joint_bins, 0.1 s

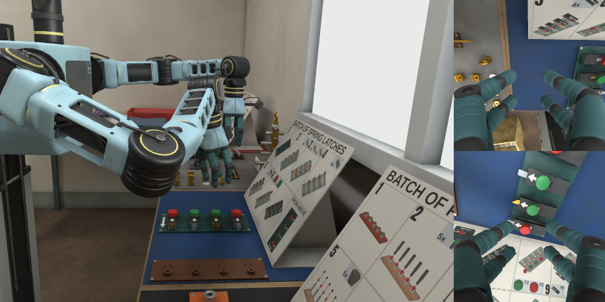R joints 62 20 -63 107 -121 106 145, 445 -21 140, 17 6 -98, -31 95 0, 38, tips 18 -27 131, 19 28 131, -19 27 131, -19 -27 131. L joints 93 45 -87 94 -88 95 -40, 506 197 189, 0 -1 -100, 0 -100 1, 30, tips 19 23 131, 19 -23 131, -19 -23 131, -19 23 131. Torso joints 665. Base. Camera 371 -888 419, 11 97 -24, 99 -10 4

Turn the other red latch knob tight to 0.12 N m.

136 132 122 135 143 127 137 88 128 128 128 128 128 128 128 128 128 128 128 128 128 128 128 128 128 128 128 68 128 128 128 128 128 128 128 128 128 128 128 128 128 128 128 128
